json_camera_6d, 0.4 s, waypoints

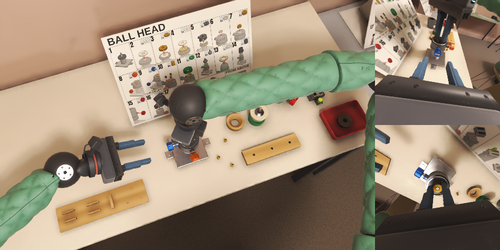R 1 32 892, -1 37 93, 37 -86 35, 22. L -121 74 878, 88 -17 44, 35 87 -35, 45. Camera 950, 0 -37 -93
{"right": {"position": [0.001, 0.032, 0.892], "rotation": [-0.929, -0.346, 0.133, 0.371, -0.862, 0.346], "gripper": 0.022}, "left": {"position": [-0.121, 0.074, 0.878], "rotation": [0.324, -0.464, -0.824, 0.346, 0.869, -0.353], "gripper": 0.045}}

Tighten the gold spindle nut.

{"right": {"position": [0.002, 0.032, 0.892], "rotation": [-0.293, -0.888, 0.355, 0.956, -0.271, 0.112], "gripper": 0.014}, "left": {"position": [-0.121, 0.074, 0.879], "rotation": [0.325, -0.464, -0.824, 0.346, 0.869, -0.353], "gripper": 0.045}}
